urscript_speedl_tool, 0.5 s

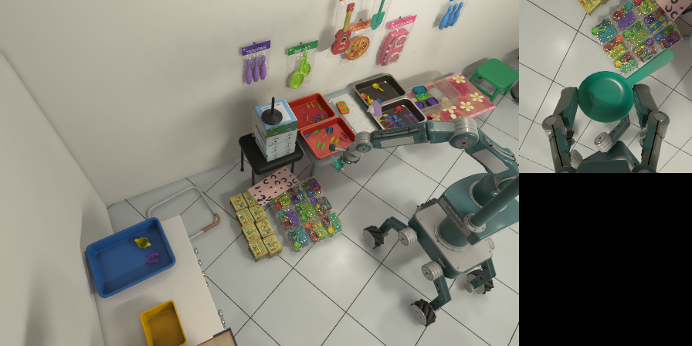R 397 1412 955, -31 95 4, 14 0 99, 47. Base. Camera 2307, 2 84 54, 100 -2 0

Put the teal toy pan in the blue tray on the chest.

speedl(in_tool([-0.002, 0.002, -0.002, 0.00, 0.00, 0.00]), a=5)
rq_move(106)
set_base([-0.019, 0.019, 0.000])
